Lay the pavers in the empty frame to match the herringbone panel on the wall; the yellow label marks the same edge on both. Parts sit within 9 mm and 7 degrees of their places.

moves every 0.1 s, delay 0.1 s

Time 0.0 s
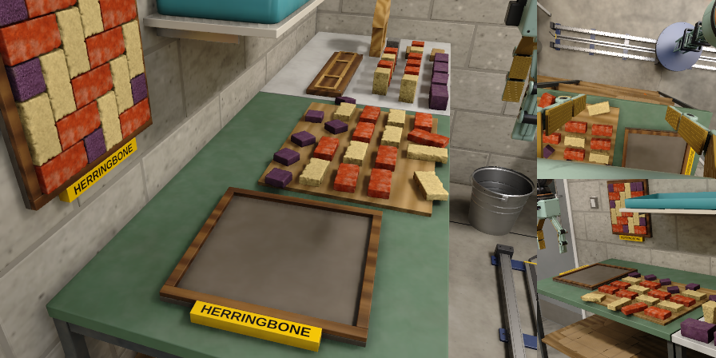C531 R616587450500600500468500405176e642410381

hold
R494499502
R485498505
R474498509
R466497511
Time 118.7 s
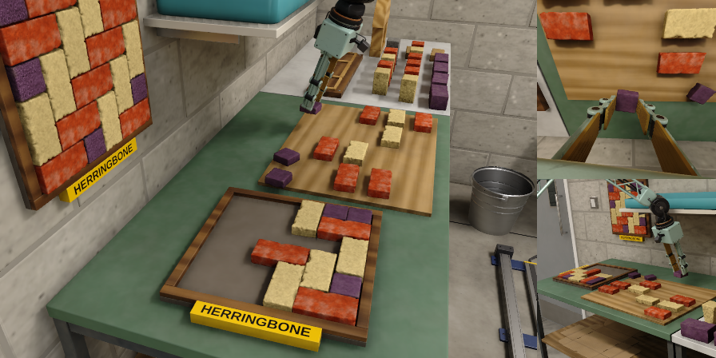C531 R534626572472595515452500412051e625480489

R495500443498518501500
R496499444497517501500
R497500445497517500500
R497500447498517500500
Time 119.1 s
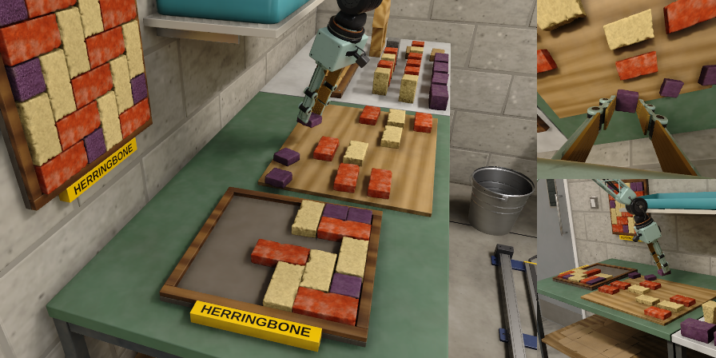C531 R531626549474594522431498427051e623471472

R495500449498516500500
R495500448498516500500
R493500447497516500500
R490500446498517500500
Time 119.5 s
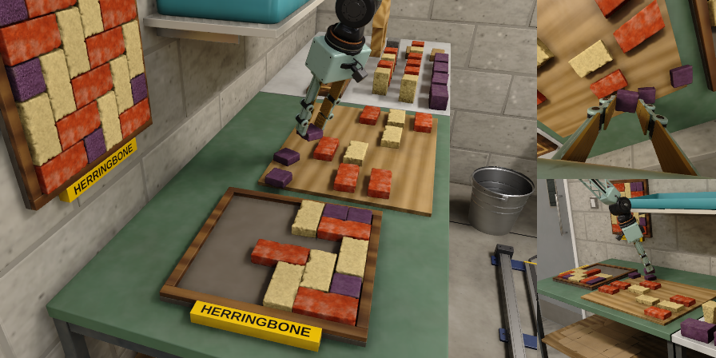C531 R530626527479594526416496446051e620465459

R487500446498518499500
R482500445497519499500
R477500446497519499500
R471500450497518499500
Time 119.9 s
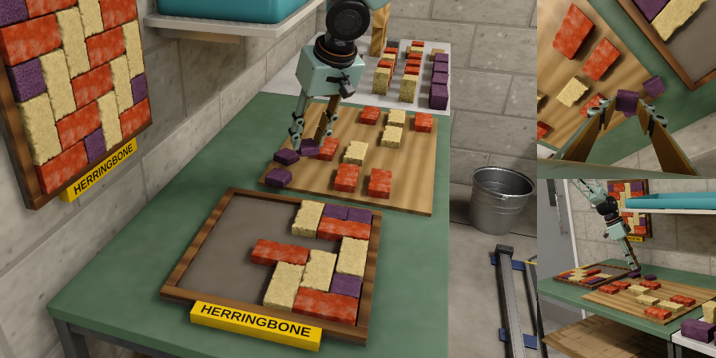C531 R524626505486595529405495469051e614464445

R467501453498518499500
R461500457498518499500
R457501460498518499500
R453503466498518499500
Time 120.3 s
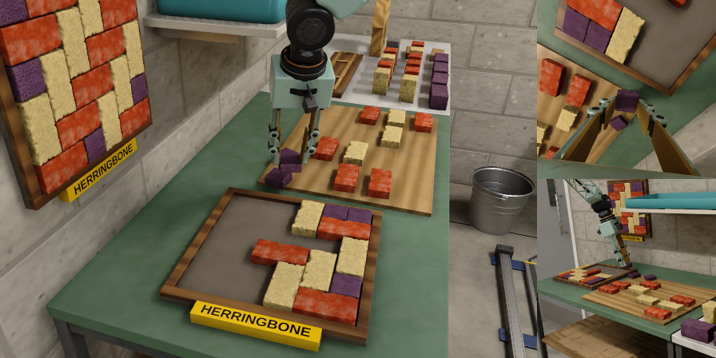C531 R512626485496595530400497495051e602470434

R452506471498517500500
R456510478499515500500
R464514484499511500500
R475517491500507501500
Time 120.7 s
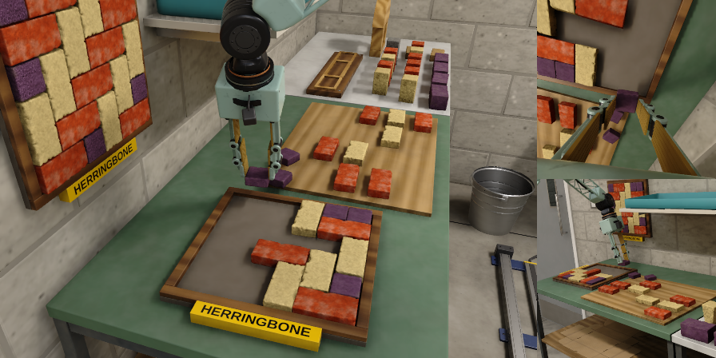C531 R493628472506596527402501520051e586485428

R486515496500504502500
R495509499
R499504501
hold
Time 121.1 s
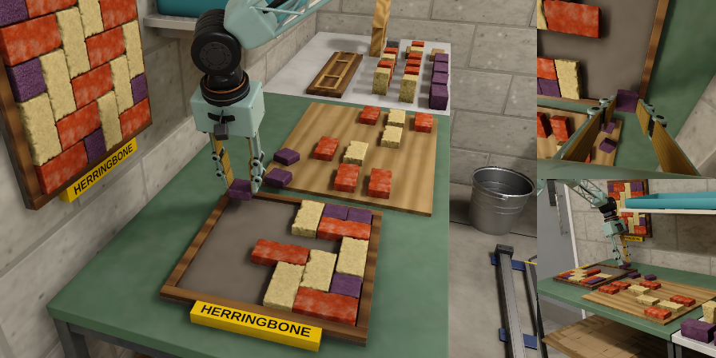C531 R486633470508596527404500528051e579493427

R500500501
R500500500
hold
hold
R500503501
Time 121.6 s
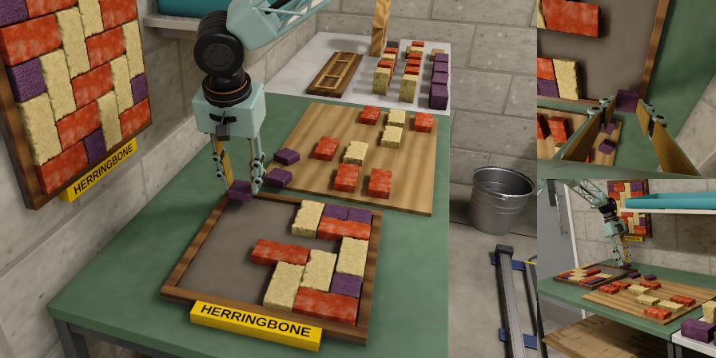C531 R486634470507596526404500527051e580493428

R500507502
R500513502
R499515501
R498513502
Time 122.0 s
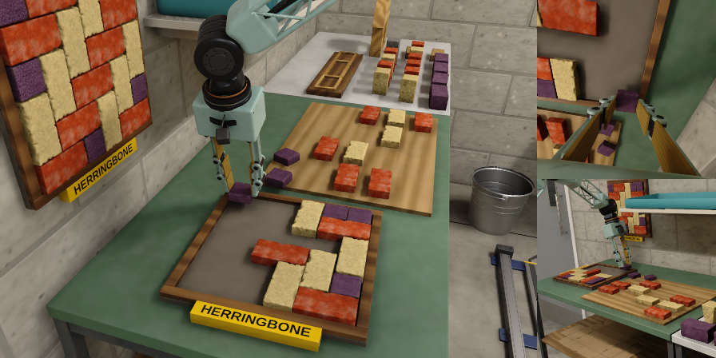C531 R486637470507596526404500527051e579494428

R498508504
R499504503
R500503501
R500502500
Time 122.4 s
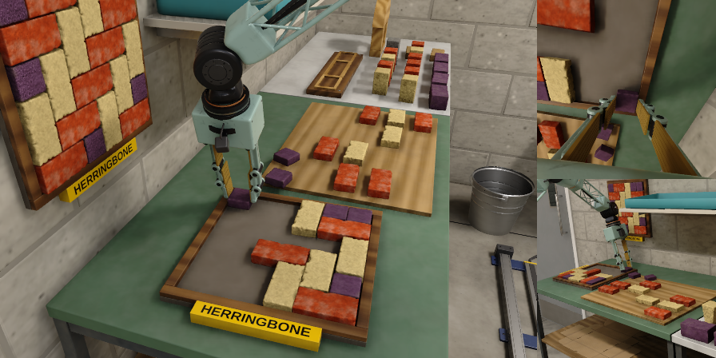C531 R485641471507596526404500527051e577497429

hold
hold
R500500500500500500510
R500500500500500500509
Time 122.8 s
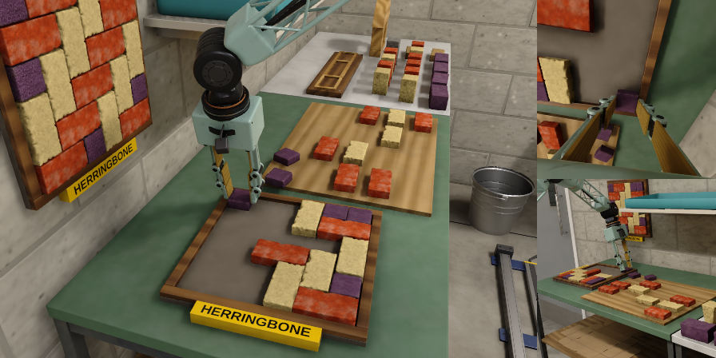C531 R485641471508596526404500527051e577497429

hold
hold
hold
hold
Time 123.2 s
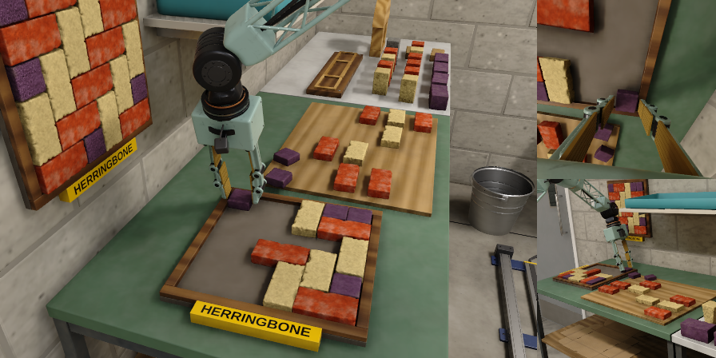C531 R485641472508596526404500527060e577497429

R500495500
R501485500
R507475499500500500506
R518469497
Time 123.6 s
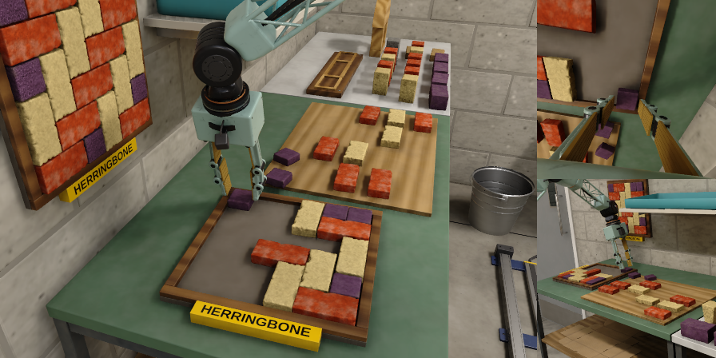C531 R486638471508596527404500527060e578496429

R531470497499500500500
R544477499498501500500
R551487505498501500500
R554495513498501500500
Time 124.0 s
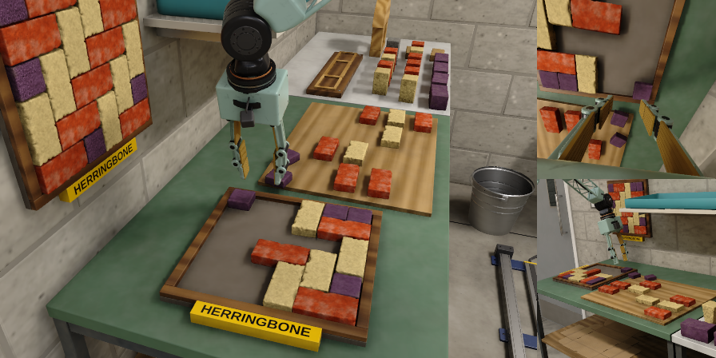C531 R499627471506596526404499528066e588482428

R552498521498502499500
R549500528497502499500
R544500535
R541500540498501498500
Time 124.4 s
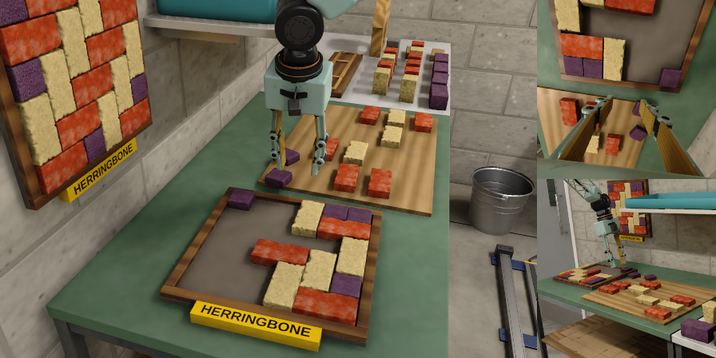C531 R520626480505597523404498529066e602470433

R536500543498501499500
R533500546498502499500
R530500548
R527500549499501499500
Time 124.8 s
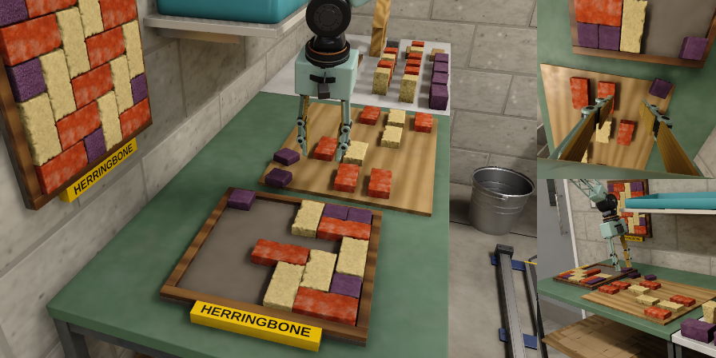C531 R535626498505598520405499530066e611466443

R526499550499501500500
R525500551
R524500551500501500500
R522500551500501500500
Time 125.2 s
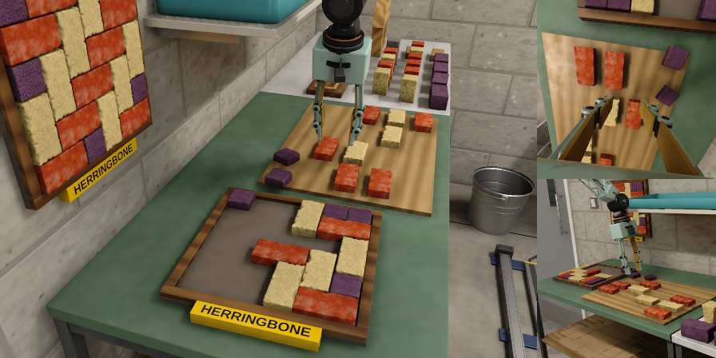C531 R545626518505598517405499531066e617466455

R522500552499501500500
R522501552
R523500552500501500500
R523500551500501500500
